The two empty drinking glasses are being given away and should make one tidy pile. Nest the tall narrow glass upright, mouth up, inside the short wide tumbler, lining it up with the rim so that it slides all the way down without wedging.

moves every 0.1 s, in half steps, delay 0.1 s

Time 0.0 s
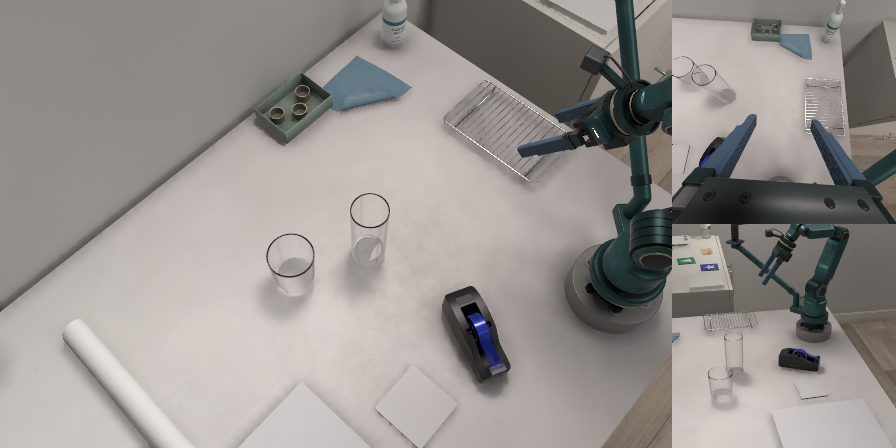C561 R571695393459582539572503570080

hold
R487504504501506497500
R466508512502516490500
R438516515505526487500
R413520514511532486500
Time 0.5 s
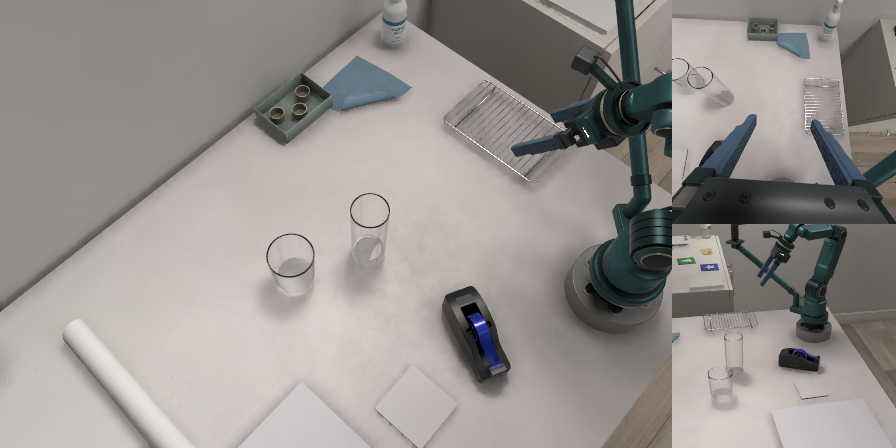C561 R567696395465584542576499565080

R395524505518532491500
R385526492523530497500
R379528477526524503500
R379530464529518508500
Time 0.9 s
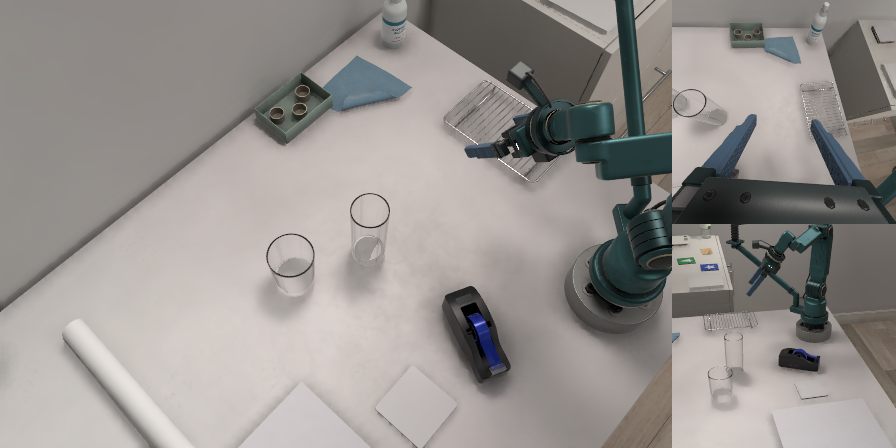C561 R550700395478580556586489550080

R382534451529512514500
R386536441529506519500
R392538431527500522500
R398542421524496526500
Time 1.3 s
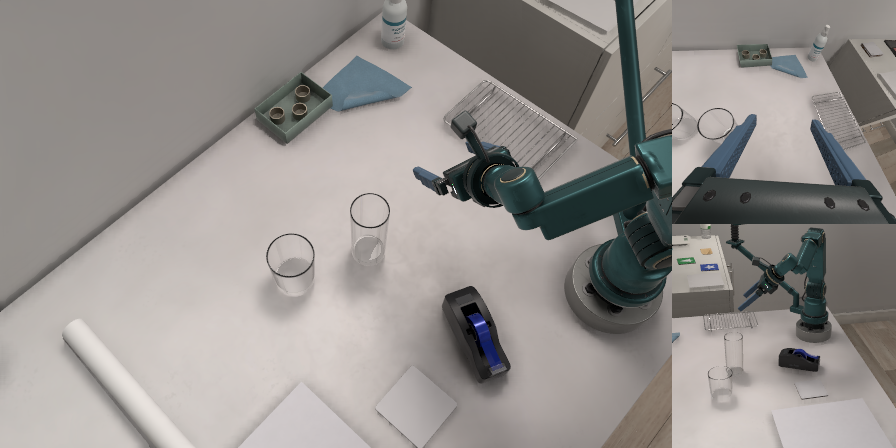C561 R532705386476568569590488543080

R409544416520492526500
R420544415518490527500
R434540421513488522500
R449534434510488520500
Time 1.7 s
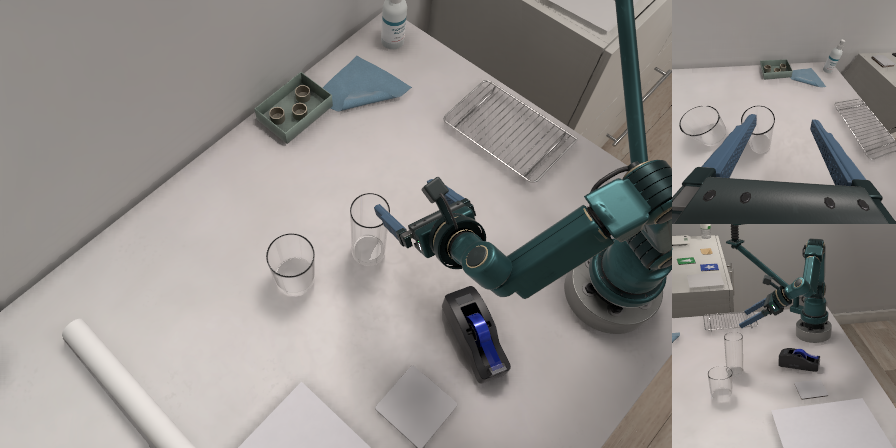C561 R519712373464556575589496545080

R467524452504490513500
R481514471502494508500
hold
hold
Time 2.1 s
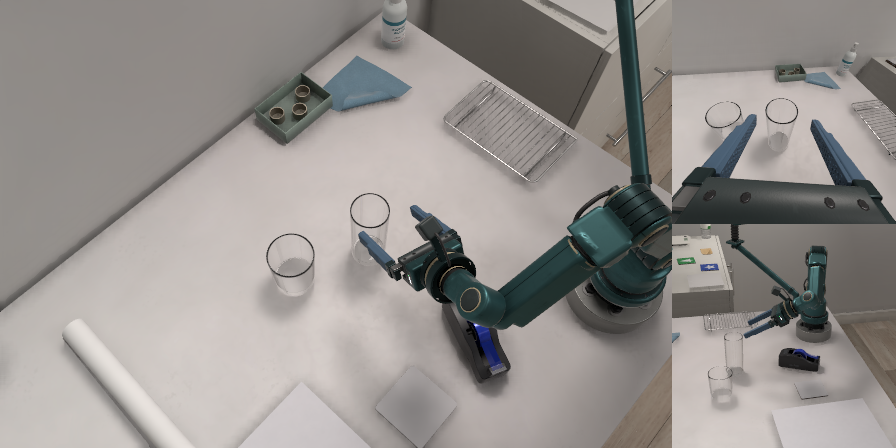C561 R515715367458551575587500549080

hold
hold
R499504503
R492518515
R482536531
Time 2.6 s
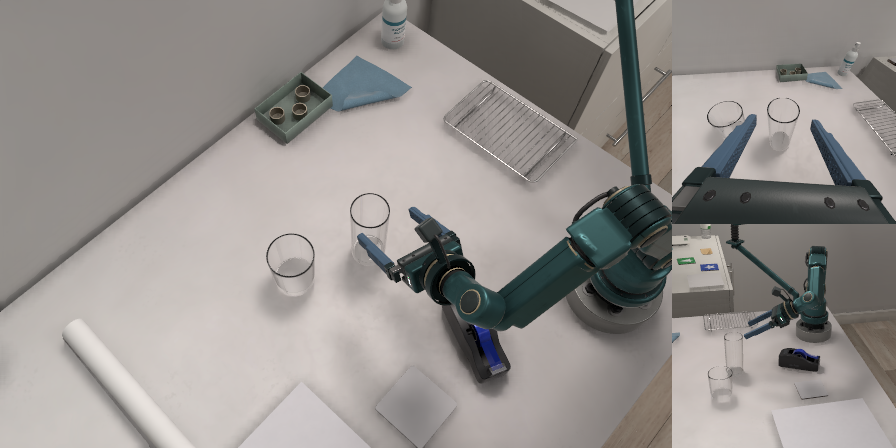C561 R514716367458552575587500549080

R471558550
R466574562
R466576562
R468568556
